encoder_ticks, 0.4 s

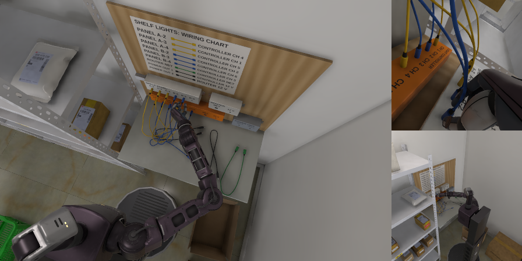R joints 62 46 -66 94 -130 15 119, 659 -115 1065, 98 0 -21, 0 100 0, 9, tips 13 24 105, 13 54 105, 5 37 62, -8 35 54, -18 33 49. Torso joints 696. Base. Camera 250 -314 1977, 31 10 -94, 31 -95 1
2750,2577,1301,3121,567,2217,3401,9,13,24,105,13,54,105,5,37,62,-8,35,54,-18,33,49,696,0,0,2048

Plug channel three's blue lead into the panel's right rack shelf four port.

2749,2579,1308,3131,564,2227,3405,12,13,21,104,13,58,105,5,37,62,-8,34,55,-18,33,49,696,0,0,2048
